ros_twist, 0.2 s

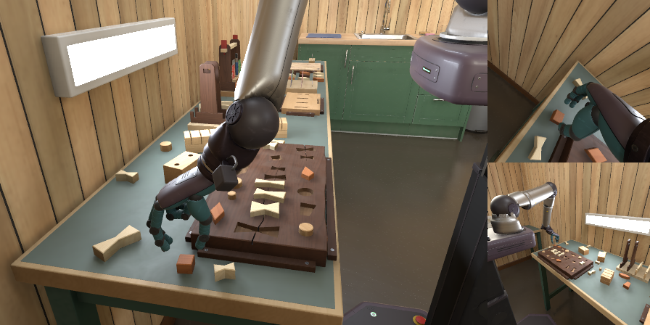R 544 326 58, 0 0 -100, 99 12 0, 41, tips 15 19 124, 23 75 125, 6 75 125, -10 40 66, -22 39 59. Base. Camera 354 763 429, 18 -88 -43, -98 -19 -1

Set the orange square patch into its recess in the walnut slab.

twist: {linear: {x: -0.003, y: 0.001, z: -0.075}, angular: {x: 0.00, y: 0.00, z: 0.00}}
gripper: {position: 0.040}
thumb: {thumb_x: 0.000, thumb_y: 0.006, thumb_z: 0.000}
index: {index_x: 0.000, index_y: 0.000, index_z: 0.000}
middle: {middle_x: 0.000, middle_y: 0.000, middle_z: 0.000}
ring: {ring_x: 0.000, ring_y: 0.000, ring_z: 0.000}
little: {little_x: 0.000, little_y: 0.000, little_z: 0.000}
cmd_vel: {linear: {x: 0.000, y: 0.000}, angular: {z: 0.00}}
